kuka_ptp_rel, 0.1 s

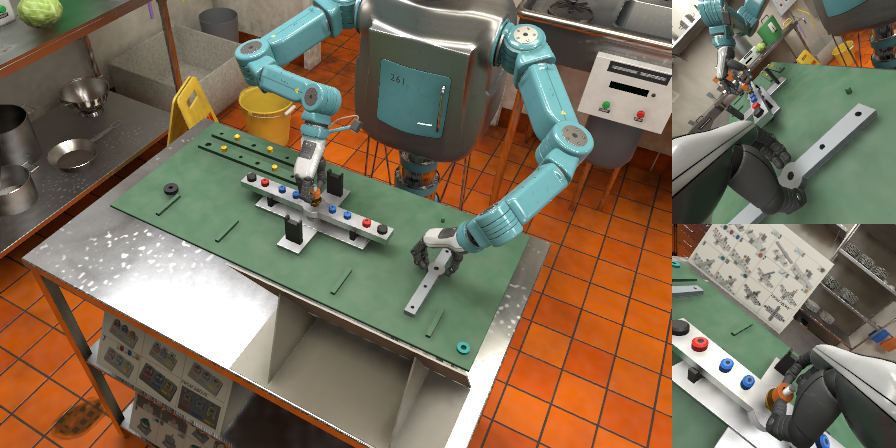R joints 82 27 -77 101 46 -82 75, 547 -57 86, -3 12 -99, 100 0 -3, 9, tips 17 30 106, 19 63 108, 7 45 63. L joints 77 41 -69 59 110 -80 -79, 557 261 29, 0 0 -100, 2 100 0, 41, tips 15 -18 125, 21 -74 126, 4 -74 126. Torso joints 308. Base. Camera 1410 473 978, -63 -34 -70, -49 87 1

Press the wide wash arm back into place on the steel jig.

R: PTP_REL {A1 -0.54, A2 -0.20, A3 -0.36, A4 -0.76, A5 -0.54, A6 0.79, A7 -0.11}
R: GRIP(0.0)
L: PTP_REL {A1 0.03, A2 -0.29, A3 -0.03, A4 -0.62, A5 0.01, A6 -0.11, A7 -0.31}
L: GRIP(31.7)
L: SET_thumb({thumb_x 0.0, thumb_y -1.2, thumb_z 0.0})
L: SET_index({index_x 0.0, index_y 1.2, index_z 0.0})
L: SET_middle({middle_x 0.0, middle_y 1.2, middle_z 0.0})
